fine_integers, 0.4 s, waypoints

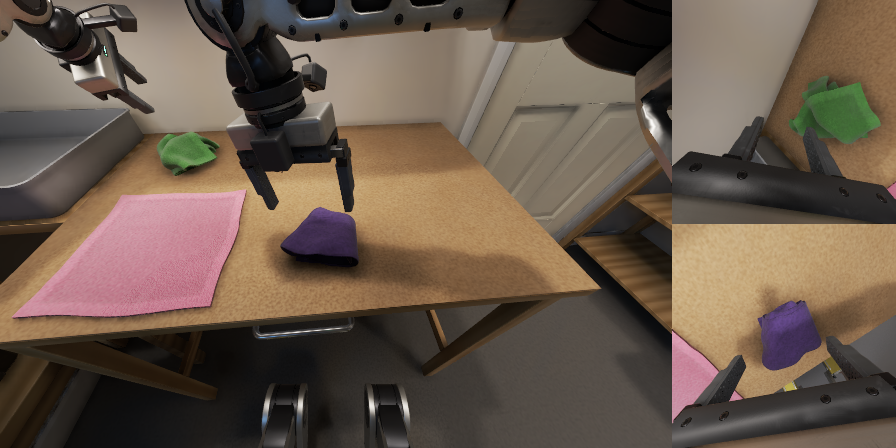R 365 41 209, -3 -18 -98, -23 -96 18, 110. L 642 409 265, 66 6 -75, -71 -25 -66, 55. Base. Head 0 47. Camera 120 0 423, 68 0 -73, 0 -100 0
36481,4088,20906,29392,-3455,-193,11000,64231,40878,26548,-20420,15356,-7199,5511,0,0,0,2,8205

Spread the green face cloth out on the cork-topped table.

35939,2090,21926,31068,-3657,35,11000,64225,40886,26590,-20422,15349,-7196,5511,-10,0,1,7,8202
